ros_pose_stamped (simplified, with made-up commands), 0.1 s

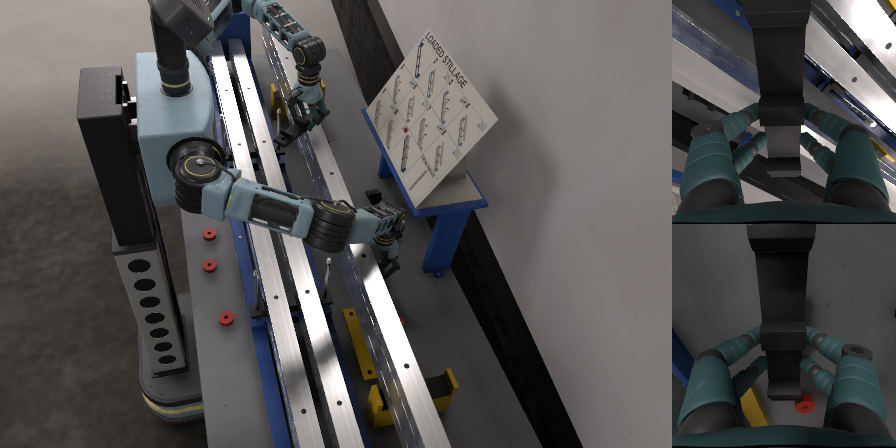R 524 -208 53, -1 0 -100, 98 -18 -1, 33, tips 19 -25 130, 19 24 130, -19 24 131, -19 -25 131. L 401 191 289, 1 0 -100, -60 80 -1, 33, tips 19 23 130, 19 -27 130, -19 -25 130, -19 24 130. Base. Camera 77 -1065 1265, 23 64 -74, 96 -25 8
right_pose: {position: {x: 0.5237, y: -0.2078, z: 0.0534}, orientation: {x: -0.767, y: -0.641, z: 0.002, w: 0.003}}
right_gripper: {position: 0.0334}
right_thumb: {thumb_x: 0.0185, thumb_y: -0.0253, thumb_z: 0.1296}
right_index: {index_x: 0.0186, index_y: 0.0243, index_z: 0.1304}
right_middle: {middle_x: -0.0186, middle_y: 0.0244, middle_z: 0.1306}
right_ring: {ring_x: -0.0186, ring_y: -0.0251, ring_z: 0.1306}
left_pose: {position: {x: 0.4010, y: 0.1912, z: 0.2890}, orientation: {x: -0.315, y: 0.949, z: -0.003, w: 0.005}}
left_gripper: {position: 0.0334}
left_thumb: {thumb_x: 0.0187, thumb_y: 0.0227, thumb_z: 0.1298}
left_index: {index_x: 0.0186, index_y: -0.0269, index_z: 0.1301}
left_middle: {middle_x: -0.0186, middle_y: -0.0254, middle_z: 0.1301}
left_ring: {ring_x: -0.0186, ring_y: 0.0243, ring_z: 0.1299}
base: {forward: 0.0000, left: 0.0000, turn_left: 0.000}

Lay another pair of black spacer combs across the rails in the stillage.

right_pose: {position: {x: 0.5241, y: -0.2095, z: 0.0798}, orientation: {x: -0.707, y: -0.707, z: 0.003, w: 0.003}}
right_gripper: {position: 0.0187}
right_thumb: {thumb_x: 0.0185, thumb_y: -0.0025, thumb_z: 0.1212}
right_index: {index_x: 0.0186, index_y: -0.0120, index_z: 0.1126}
right_middle: {middle_x: -0.0186, middle_y: -0.0119, middle_z: 0.1127}
right_ring: {ring_x: -0.0186, ring_y: 0.0127, ring_z: 0.1118}
left_pose: {position: {x: 0.3679, y: 0.2463, z: 0.2943}, orientation: {x: -0.162, y: 0.987, z: -0.001, w: 0.001}}
left_gripper: {position: 0.0186}
left_thumb: {thumb_x: 0.0187, thumb_y: -0.0006, thumb_z: 0.1208}
left_index: {index_x: 0.0186, index_y: 0.0055, index_z: 0.1166}
left_middle: {middle_x: -0.0186, middle_y: 0.0092, middle_z: 0.1145}
left_ring: {ring_x: -0.0186, ring_y: -0.0068, ring_z: 0.1156}
base: {forward: -0.0001, left: 0.0000, turn_left: 0.000}
